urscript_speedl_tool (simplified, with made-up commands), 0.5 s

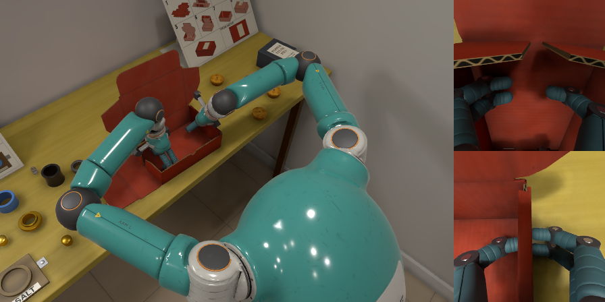R -56 874 823, -36 84 41, 72 -3 69, 7, tips 0 -15 128, 12 9 130, -12 8 130. L -156 881 669, 5 100 7, -68 -2 74, 42, tips 0 30 130, 12 -29 129, -12 -29 131. Base. Camera 883, 4 78 63, 100 -5 0

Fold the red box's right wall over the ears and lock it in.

right: speedl(in_tool([-0.001, 0.000, 0.011, -0.01, 0.28, 0.00]), a=5)
right: rq_move(248)
right: set_thumb([0.000, 0.000, 0.000])
right: set_index([0.000, 0.000, 0.000])
right: set_middle([0.000, 0.002, 0.000])
left: speedl(in_tool([0.000, 0.000, 0.000, 0.00, 0.00, 0.00]), a=5)
left: rq_move(150)
left: set_thumb([0.000, 0.000, 0.000])
left: set_index([0.000, 0.000, 0.000])
left: set_middle([0.000, 0.000, 0.000])
set_base([0.000, 0.000, 0.000])
